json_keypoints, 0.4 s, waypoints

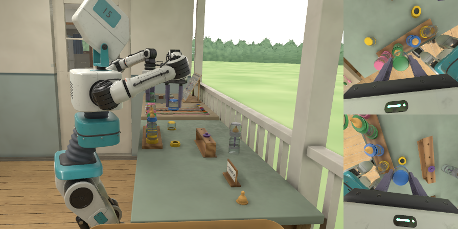R 442 -20 230, 0 0 -100, 74 -67 0, 56. L 390 210 237, 0 -1 -100, -66 -75 0, 57. Base. Camera -151 -1328 493, 40 89 -21, 92 -40 2
{"right": {"points": [441.6, -19.8, 350.0, 413.4, 5.2, 229.9, 469.7, -46.0, 230.1]}, "left": {"points": [389.3, 210.5, 357.1, 364.1, 181.1, 237.2, 415.0, 238.4, 237.0]}, "base": [0.0, 0.0, 0.000]}

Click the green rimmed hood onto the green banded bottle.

{"right": {"points": [399.4, 65.8, 354.2, 374.9, 88.2, 234.2, 423.9, 43.7, 234.2]}, "left": {"points": [374.3, 301.0, 364.6, 352.1, 276.1, 244.6, 396.3, 325.9, 244.6]}}
